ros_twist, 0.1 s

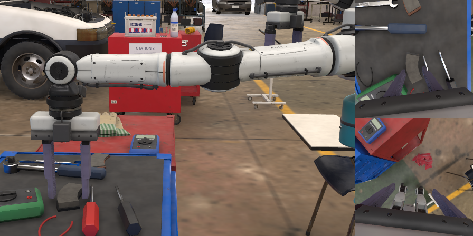R 373 5 1094, 0 0 -100, 0 -100 0, 128. L 409 727 907, 0 -1 -100, -71 -70 0, 57. Camera -395 1247 1319, 67 -70 -26, -72 -70 2

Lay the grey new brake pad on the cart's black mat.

right_twist: {linear: {x: 0.000, y: 0.000, z: 0.000}, angular: {x: 0.00, y: 0.00, z: 0.00}}
right_gripper: {position: 0.128}
left_twist: {linear: {x: 0.000, y: 0.002, z: -0.006}, angular: {x: 0.00, y: 0.00, z: 0.00}}
left_gripper: {position: 0.057}
